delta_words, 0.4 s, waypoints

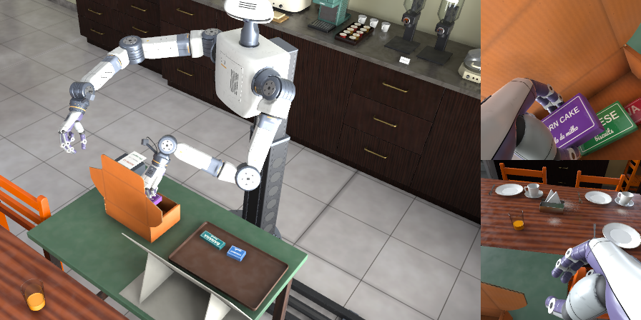R -534 1182 1524, 36 85 -39, -73 0 -68, 26, tips 15 26 125, 24 67 125, 6 67 125, -10 40 66, -21 39 60. L -265 1322 1427, 1 100 0, 59 0 81, 51, tips 15 -13 124, 23 -79 125, 6 -79 125, -10 -42 56, -22 -42 51. Base. Camera 1445, 4 62 79, 100 -7 0

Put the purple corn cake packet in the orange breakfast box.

R right 0 open 1t500500500i500500500m500500500r500500500l500500500 L left 19 down 1 away 13 tipaway 0 close 15t501485498i499507499m500508498r500500500l501501501
